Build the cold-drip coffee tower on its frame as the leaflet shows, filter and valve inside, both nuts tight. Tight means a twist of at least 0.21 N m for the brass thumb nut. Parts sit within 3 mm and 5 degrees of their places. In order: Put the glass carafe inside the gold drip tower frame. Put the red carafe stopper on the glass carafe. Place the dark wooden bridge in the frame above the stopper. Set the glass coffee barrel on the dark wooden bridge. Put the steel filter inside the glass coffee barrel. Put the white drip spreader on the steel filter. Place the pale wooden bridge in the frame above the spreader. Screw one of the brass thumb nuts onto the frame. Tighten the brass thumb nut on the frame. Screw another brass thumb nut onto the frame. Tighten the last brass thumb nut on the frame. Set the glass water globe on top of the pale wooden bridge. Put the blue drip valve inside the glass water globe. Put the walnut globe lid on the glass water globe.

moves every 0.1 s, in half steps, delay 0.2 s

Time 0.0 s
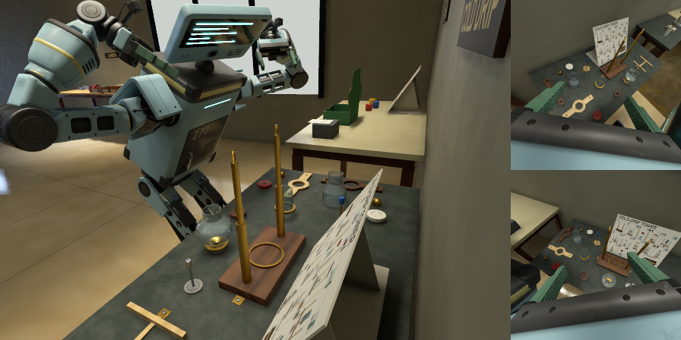C523 R445510441581558491505478403110e371531400 L521517522514563423402498480110e548534610

hold
L511510505502496501500
L527526513504490500500
L546544524504482500500
L563560531506474500500
L574572535508470501500
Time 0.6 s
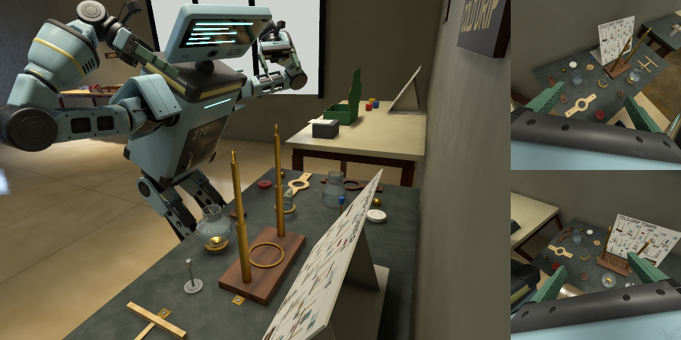C523 R445510441581558491505478403110e371531400 L525521524518564426403498475110e547535613

L577576539510468502500
L576576540507468503500
L576576540507466503500
L574578541507466503500
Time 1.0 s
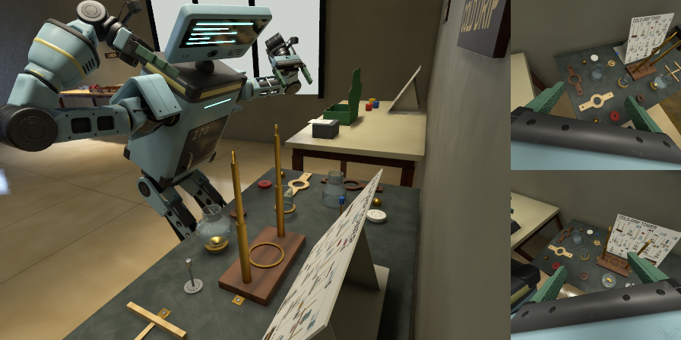C523 R445510441581558491505478403110e371531400 L541537531533569435411499454110e542543625

L572580541505464504500
L569580542505464504500
L567582541505464504500
L564582539505464504500
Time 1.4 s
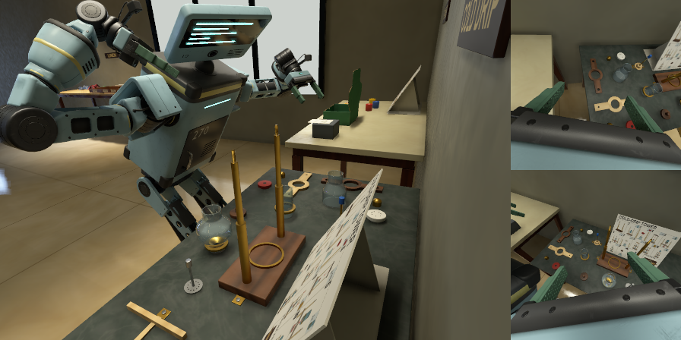C523 R445510441581558491505478403110e371531400 L558555541546573449426499432110e534548636

L562580539502464505500e484508517
L551564534503470503500
L535546525504478502500
L521528513502486501500
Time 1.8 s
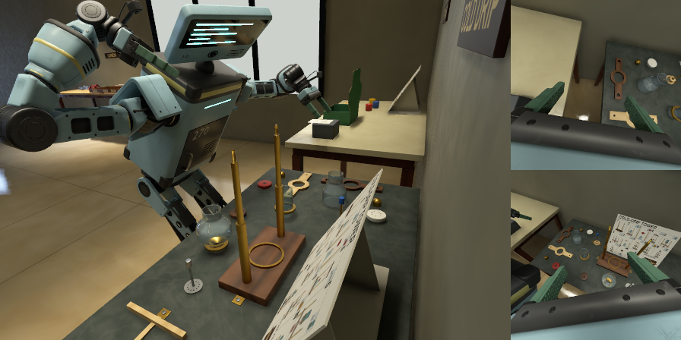C523 R445510441581558491505478403110e371531400 L571572549555576465446499416110e529551642

hold
hold
hold
hold
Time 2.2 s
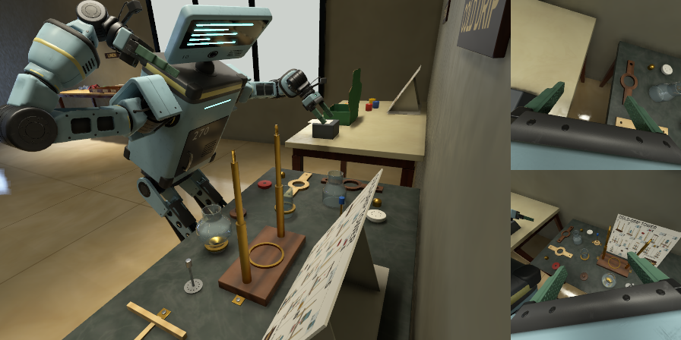C523 R445510441581558491505478403110e370531400 L575577552557577470454500411110e529553642

L500500500
R502500496
R506502492503502499500
R513504484506506500500
R522506474509508499500
R527508466509510499500
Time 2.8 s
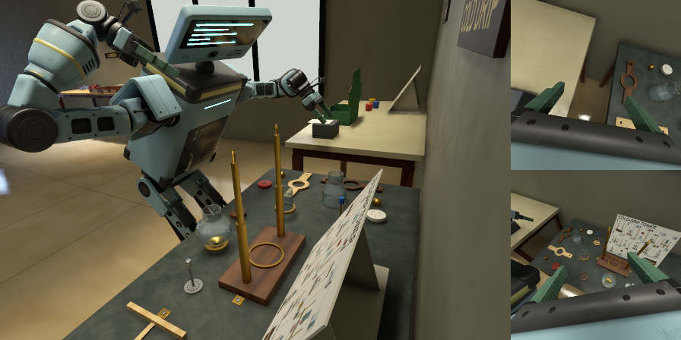C523 R445510440581558491504479402110e371532400 L575577552557577470454500411110e529553642

R532514459511512500500
R537518453513514499500
R543526449513516499500e521530487 Le499500502
R546532446513516501500e524530488
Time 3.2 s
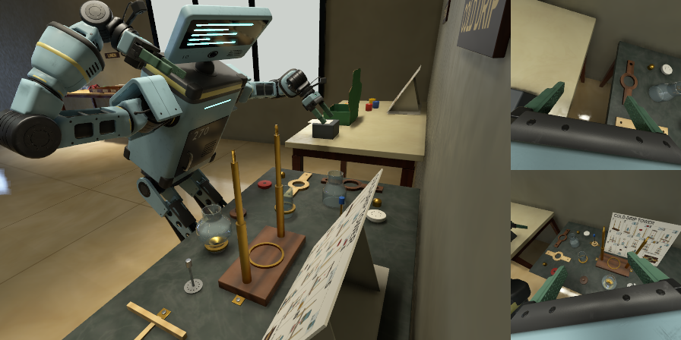C523 R451512433580559489497486401110e373535398 L575577552557577470454500411110e529553642

R550540443514518502500e524534488
R552552442514520504500e526536489
R554558442513520505500e529540488
R555564445511518505500e529538493
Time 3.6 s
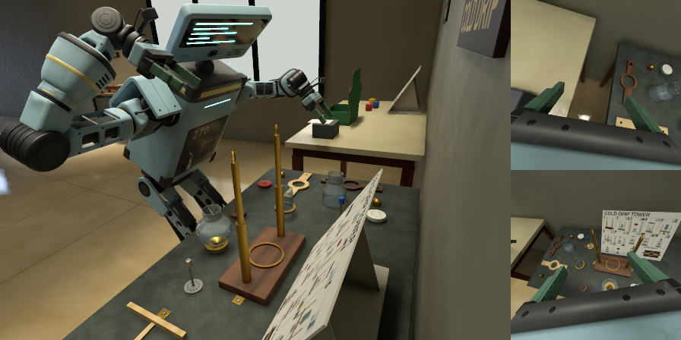C523 R461519421578561486485497401110e378541396 L575577552557577470454500411110e529552642

R556572450510518506500e529542493
R554580458508518508500e533540494
R553580466505516509500e533538494
R550584473505514509500e531538498
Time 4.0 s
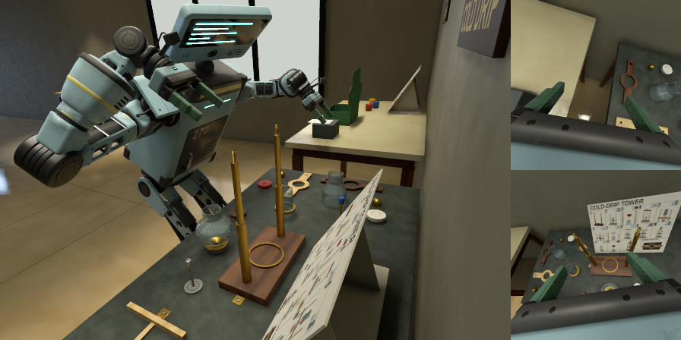C523 R474534409572567482471505404110e384550394 L575577552557577470454500411110e529552642

R547582481503514508500e533536499
R542580487501512507500
R538576492499508508500
R534572497497506507500
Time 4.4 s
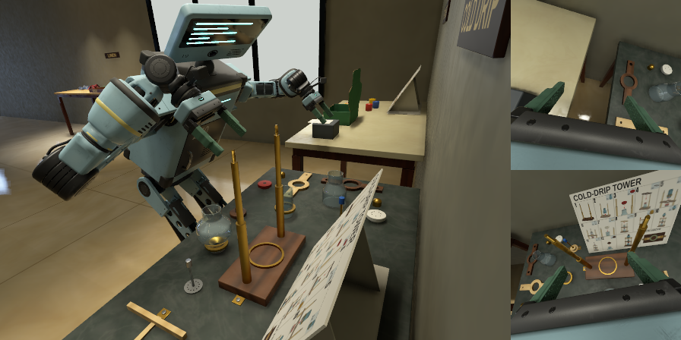C523 R485552403565572477461507408110e391558393 L575577552557577470454500411110e529552642

R530564502498506506500e523526503
R524556506498504506500e518520503
R519546506498502504500e516516504
R517538507498502504500e514512502
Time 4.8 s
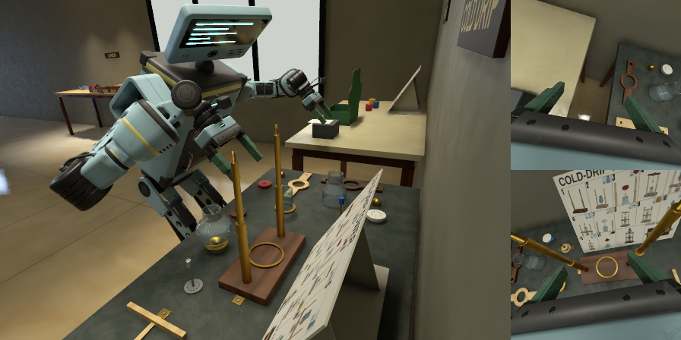C523 R493568402560575473455503411110e397565394 L575577552557577470454500411110e529552642

R511528505
R507518503
hold
hold
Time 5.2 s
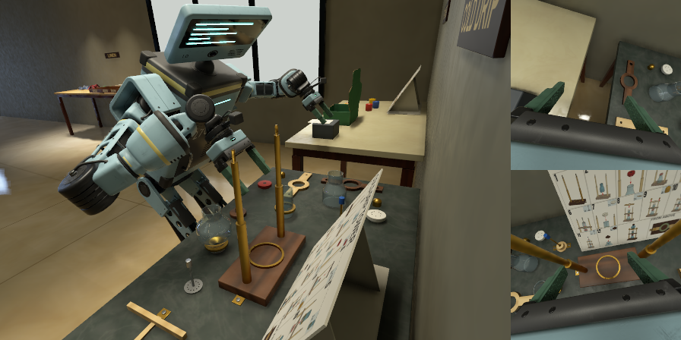C523 R496576403557577471454501411110e400568394 L575577552557577470454500411110e529552642

hold
R500494500 L500496500
R500480500498500499500e506490502 L500480500498500499500e500502496
R500462500e507478505 L500462500e499502491
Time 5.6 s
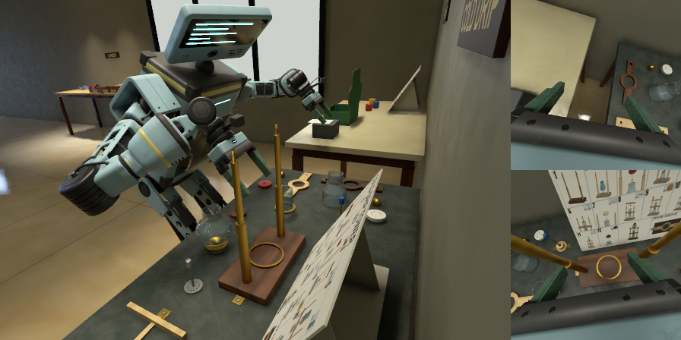C523 R497577403557577471454501411110e400568394 L575577552557577470454500411110e529552642

R500450500e507466505 L500450500e501492487
R500448500e507460503 L500448500e501486487
R500454500e503460503 L500452500e500480489
R500462500e500462504 L500462500e497478492
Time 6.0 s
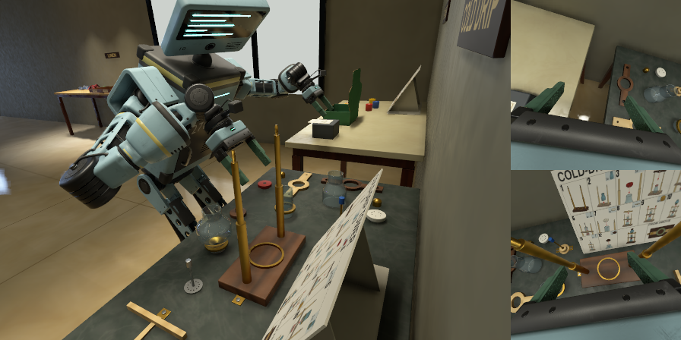C523 R497568403558576470454500411110e401564395 L575568552557576470454500411110e529552640

R500464500e498464506 L502464501e495480491
R500470500e495462507 L500470500e492480492
R500484500e492470508 L500486500e492488494
R500500500e496490505 L500500500e492502494
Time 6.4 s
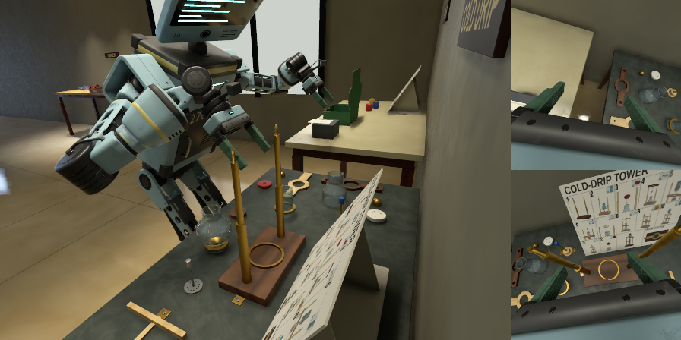C523 R497559403558576470454500411110e402556396 L575559552557576470454500411110e528547638

Re500504504 L500504500
L500500500
R500496500500500500500 L500498500500500500500
L500498500
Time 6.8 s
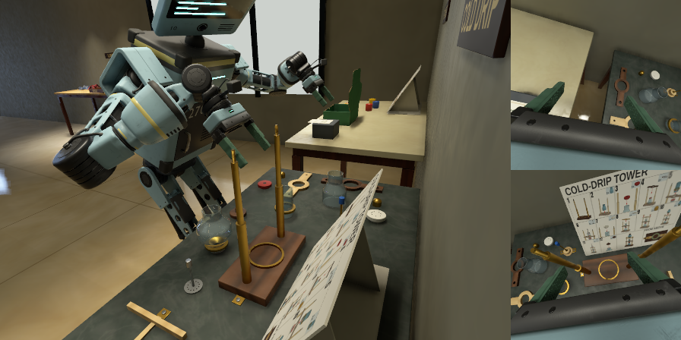C523 R497559403557576470454500411110e400553397 L575559552557576470453500411110e527547637

B500499500
B498496500
B495491499
B493486498
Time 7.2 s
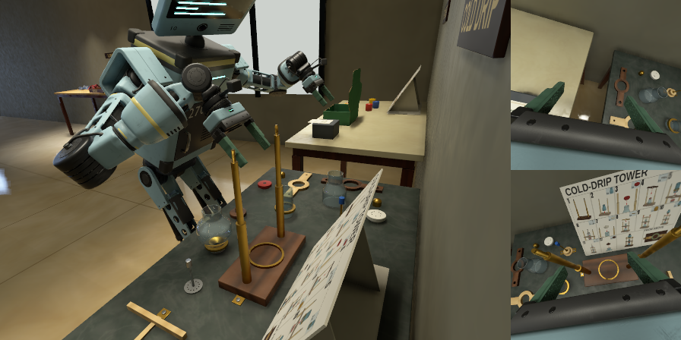C523 R497558403557577470454500411110e401553397 L575559552557576470453500411110e527547637

B490481497
B488477497
B487473497
B485470497
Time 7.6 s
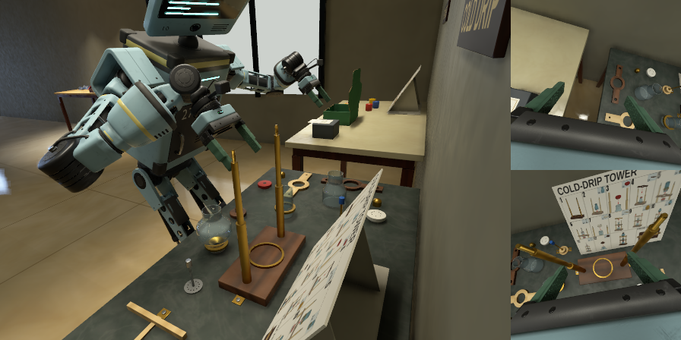C523 R490558399557577470453500411110e395553394 L569559546557576469453500412110e522547633

B483467496
B482465496
B482464496
B482464496
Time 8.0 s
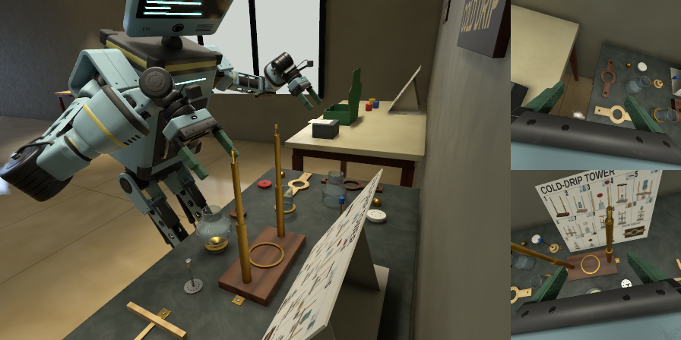C523 R476558389557576469453500412110e381553386 L556558536556576469452500412110e511547624

B482463496
B482464496
B482466496
B484469496
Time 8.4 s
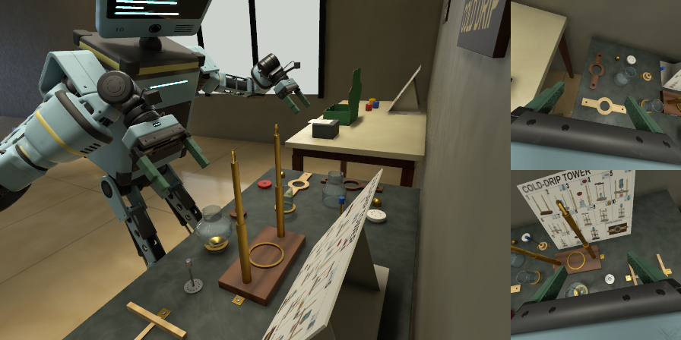C523 R459558378556576469451500413110e365553376 L542558524556576468451500413110e498547612

B486472496
B487475497
B489478498
B491482498
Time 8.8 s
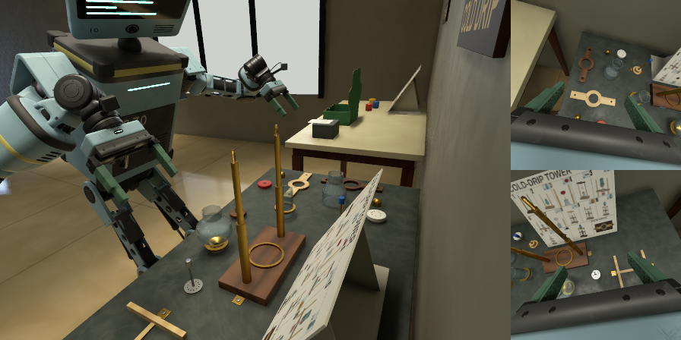C523 R445558369556576468450500413110e350553367 L529558514556576468450500413110e486547602

B494487498
B496493499
B500497500
B508498500
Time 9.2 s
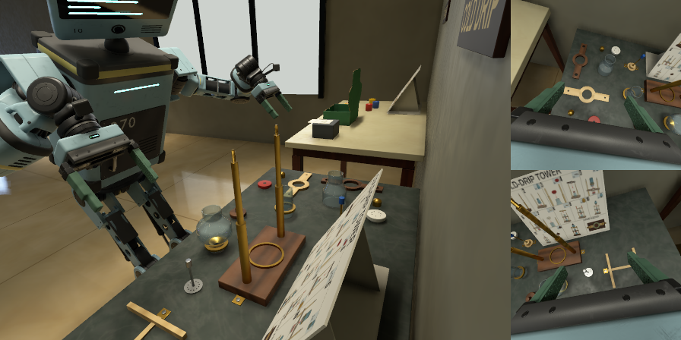C523 R437558364556576468450500413110e342553363 L522558508556576467449500414110e479547597

B521494500
B534490500
B545486500
B553484500
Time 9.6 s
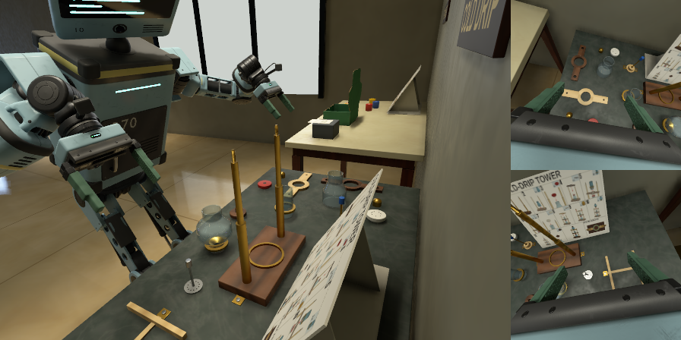C523 R441558361556576467450500413110e344553359 L526558505556576467449500414110e481546593

B557483500
B557483500
B553484501
B546487501
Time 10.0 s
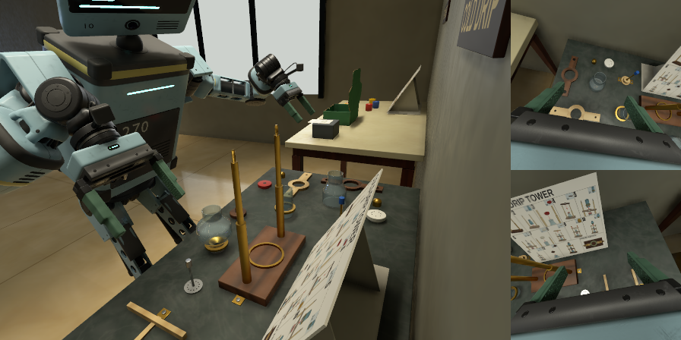C523 R458558342556576468450500413110e359553343 L543558486556576467449500414110e497547577

B536490500
B523493500
B509497500
hold
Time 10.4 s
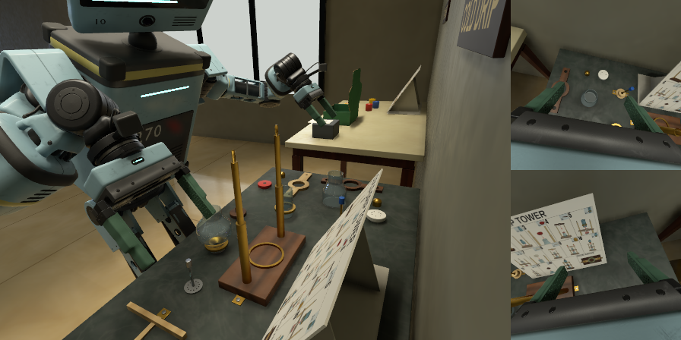C523 R472559327556577468450500413110e374553327 L557559472555577467449500414110e511547561

hold
hold
hold
hold
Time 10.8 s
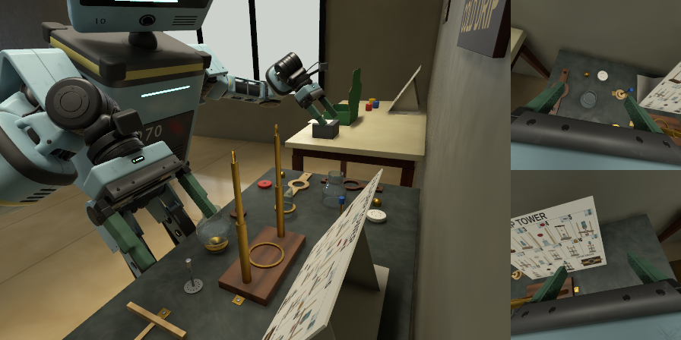C523 R472558328556576468450500413110e376553325 L557558472556576467450500414110e513547559

hold
hold
L499516502500504500495
L498536504500510500483
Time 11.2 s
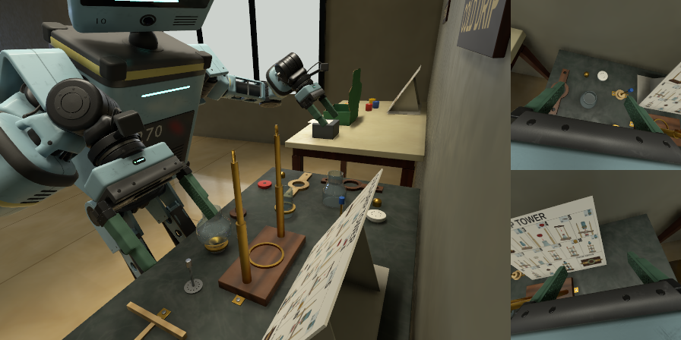C523 R472558327556576468450500413110e376553325 L557558472556576467450500414110e513547559

L499558508500516500500
L498572510500522500488
L495582511500524500500
L495586511500526500495
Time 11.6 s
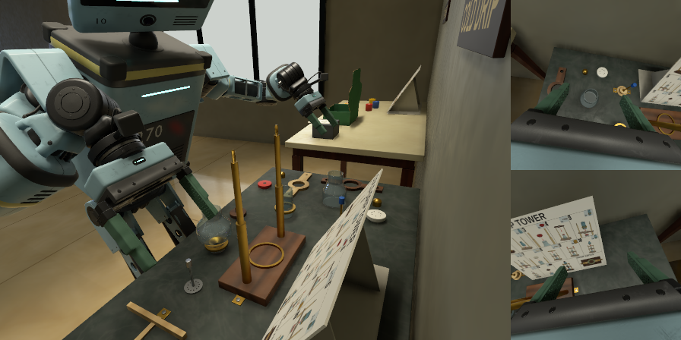C523 R472558327556576468450500413110e376553325 L557568473552576462442500419086e509546564

L495584511500524500500
L498574510500522500500
L497556507500516500500
L498536506500510500500
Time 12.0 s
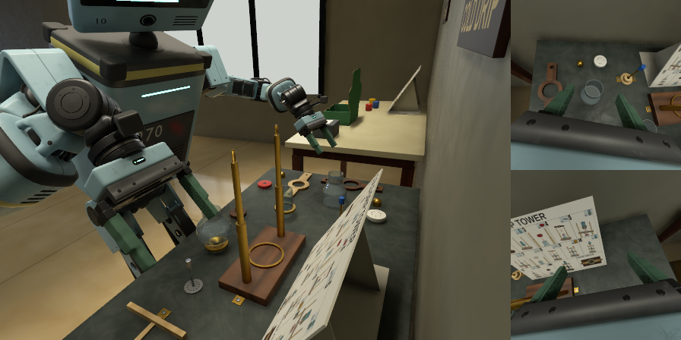C523 R472558327556576468450500413110e376553325 L556586475545577454428500431076e503543572

L498518504500506500500
hold
hold
hold
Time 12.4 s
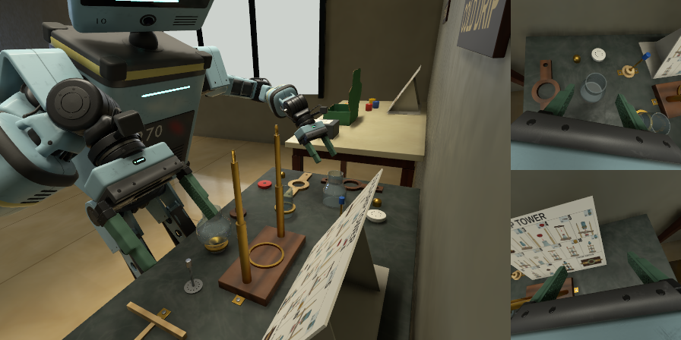C523 R472558327556576468450500413110e376553325 L555593476541576450423500436076e501543573

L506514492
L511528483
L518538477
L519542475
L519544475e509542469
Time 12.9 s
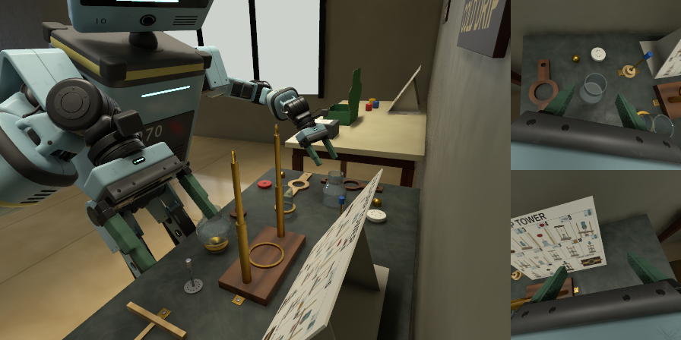C523 R472558327556576468450500413110e376553325 L557596475541577450423500436076e501547571

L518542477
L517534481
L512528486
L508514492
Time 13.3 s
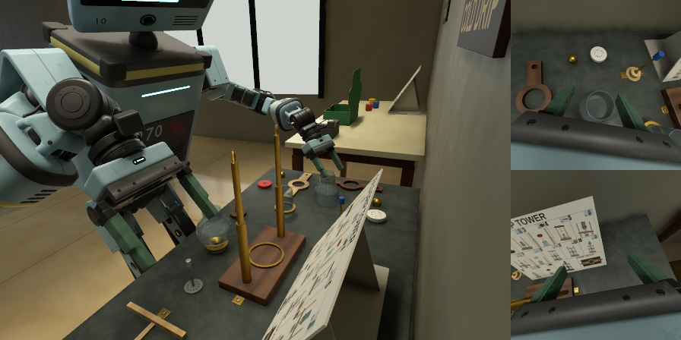C523 R472558327556576468450500413110e376552325 L561605469541576450423500436076e503557565

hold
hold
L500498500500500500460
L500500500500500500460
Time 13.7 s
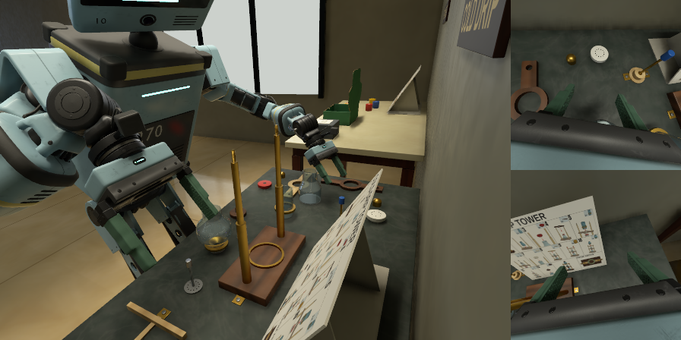C523 R472558327556576468450500413110e376553325 L562609467541577450423500436076e503560562

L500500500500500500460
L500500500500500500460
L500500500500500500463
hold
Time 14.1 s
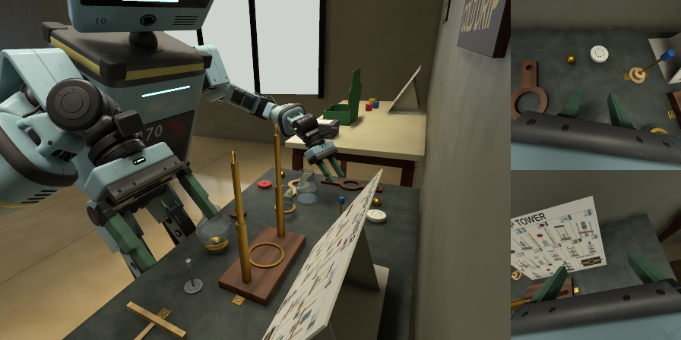C523 R472558327556576468450500413110e376553325 L562609467541577450423500436037e503560562

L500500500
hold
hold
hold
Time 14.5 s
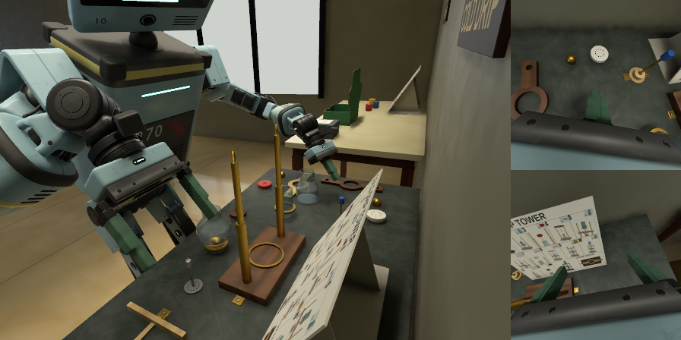C523 R472558327556576468450500413110e376553325 L562609467541577450423500436000e503560562

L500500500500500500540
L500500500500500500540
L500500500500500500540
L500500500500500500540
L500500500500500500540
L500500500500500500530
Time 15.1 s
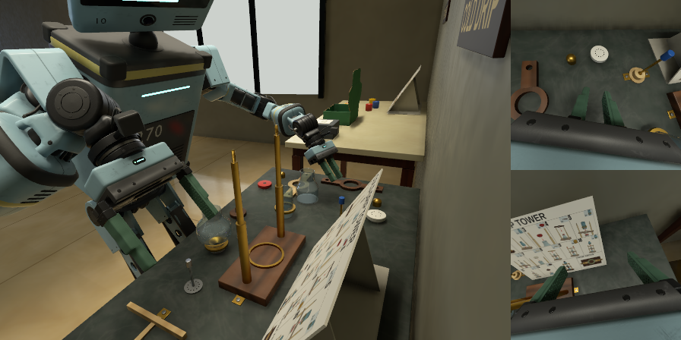C523 R472558327556576468450500413110e376552325 L562609467541577450423500436032e503560562

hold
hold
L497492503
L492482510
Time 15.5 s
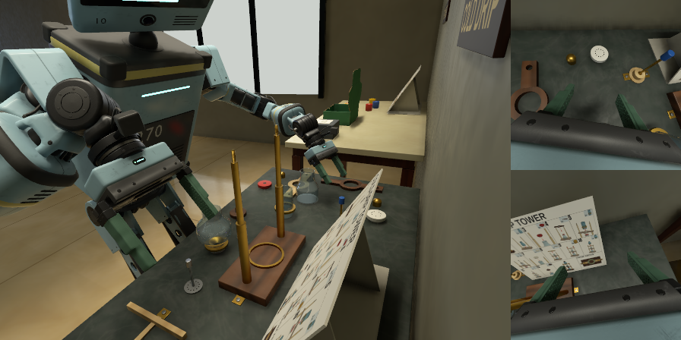C523 R472558327556576468450500413110e376552325 L562609467541577450423500436076e503560562

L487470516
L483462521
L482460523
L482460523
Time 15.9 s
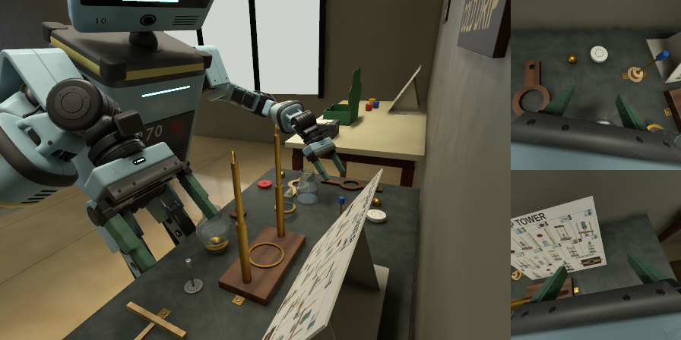C523 R472558327556576468450500413110e376553325 L561605469541576450423500436076e503557565

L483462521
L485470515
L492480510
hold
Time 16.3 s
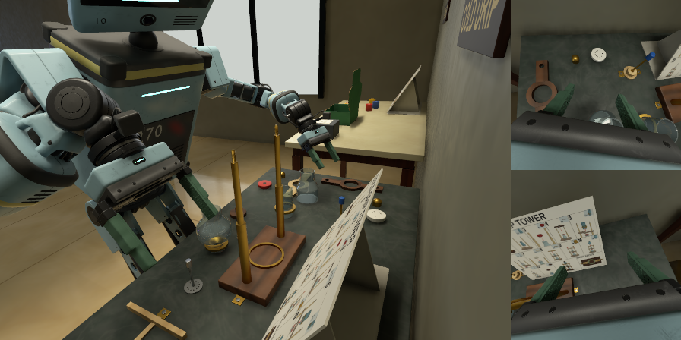C523 R472558327556576468450500413110e376552325 L557596474541577451423500436076e502548571

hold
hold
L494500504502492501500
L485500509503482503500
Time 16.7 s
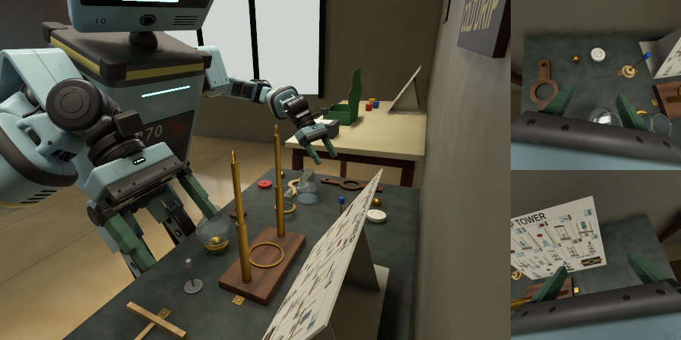C523 R472558327556576468450500413110e376553325 L556594475541577450423500436076e501545572

L478502512505476504500
L474502515505470504500
L474498511504466506500
L475496507502464505500e507526483
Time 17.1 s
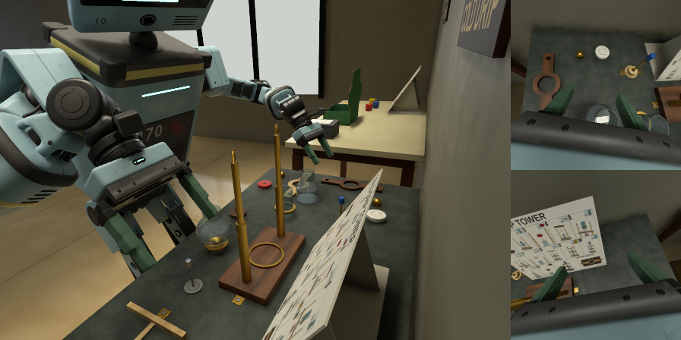C523 R472558327556576468450500413110e376552325 L553594477545578457431500428076e501545572

L477494503502464505500
L478492500502464505500
L479492498502464505500
L479494498503466503500
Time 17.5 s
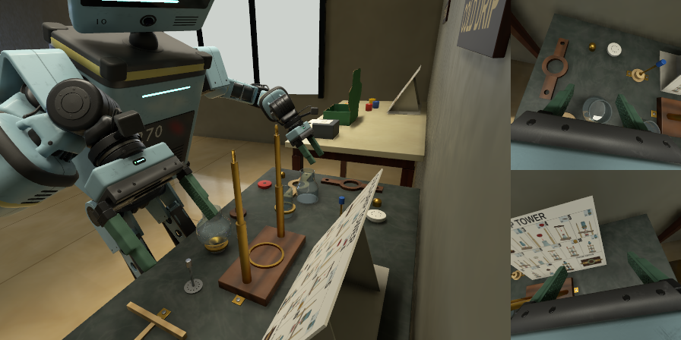C523 R472558327556576468450500413110e376553325 L547593479551581471452499412076e502551569

L480494496503466503500
L478494495500464504500
L476500496500464504500e516530452
L474504496501466507500e521518455
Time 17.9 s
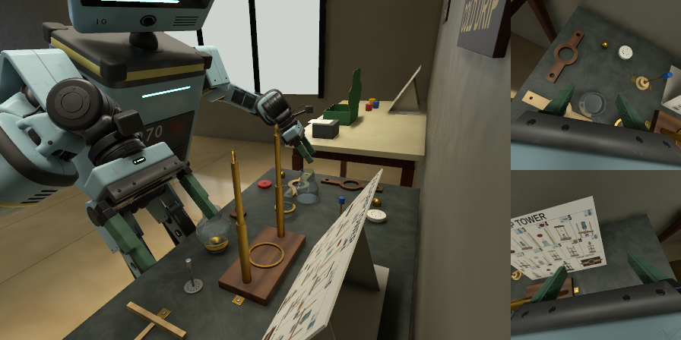C523 R472558327556576468450500413110e376553325 L543591478554583487477500403076e504562560

L474510496501468507500e522512457
L474514496501468507500e519512460
L480512496500474504500e512508470
L484510498500482504500e508504480
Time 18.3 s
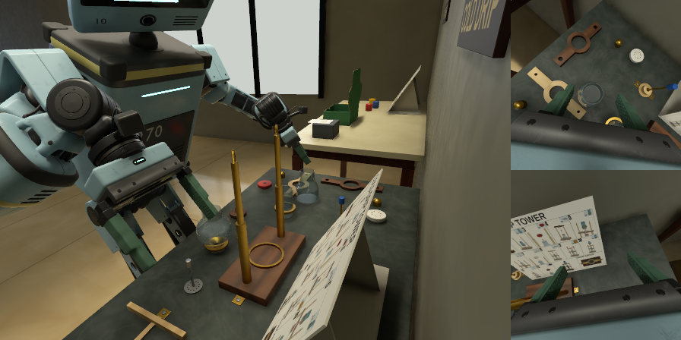C523 R472558327556577468450500413110e376553325 L537592477552585501503500400076e508567551

hold
hold
hold
L508520501e501492509
